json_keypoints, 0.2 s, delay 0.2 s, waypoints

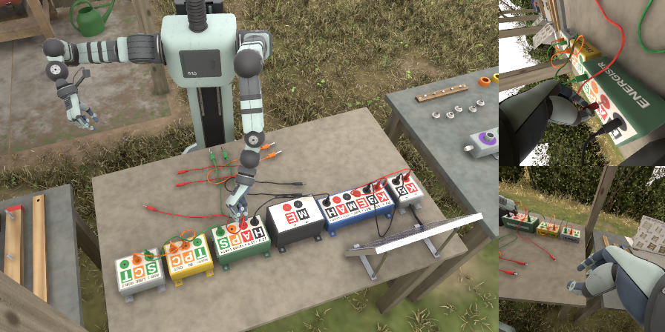R 350 -369 255, 5 53 -85, 99 -10 0, 14, tips 12 21 104, 13 58 105, 6 36 62, -8 34 55. L 670 125 116, 65 34 -68, -43 90 3, 1, tips 15 -31 105, 13 -51 105, 6 -38 52, -9 -37 47. Base. Camera 1264 117 1238, -58 3 -81, 5 100 0
{"right": {"points": [343.9, -432.1, 356.4, 333.3, -367.1, 254.7, 367.0, -370.6, 254.6], "thumb": [12.4, 20.7, 104.3], "index": [12.6, 58.2, 105.0], "middle": [5.5, 36.3, 62.0], "ring": [-8.1, 34.2, 55.3]}, "left": {"points": [591.6, 84.7, 197.6, 665.4, 134.3, 116.4, 674.3, 115.6, 115.6], "thumb": [14.8, -31.3, 104.7], "index": [13.3, -51.2, 105.1], "middle": [5.7, -38.1, 52.4], "ring": [-8.6, -36.5, 46.5]}, "base": [0.0, 0.0, 0.000]}

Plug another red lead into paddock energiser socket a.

{"right": {"points": [343.7, -431.3, 356.8, 332.6, -366.3, 255.0, 367.4, -369.9, 254.9], "thumb": [12.3, 20.6, 104.3], "index": [12.6, 58.2, 105.1], "middle": [5.5, 36.4, 62.3], "ring": [-8.1, 34.2, 55.4]}, "left": {"points": [591.0, 85.1, 198.7, 664.4, 134.1, 116.7, 673.3, 115.4, 116.1], "thumb": [16.1, -43.5, 100.5], "index": [14.8, -39.6, 101.4], "middle": [5.6, -37.7, 52.7], "ring": [-8.5, -35.6, 47.4]}, "base": [-0.1, 0.3, 0.000]}
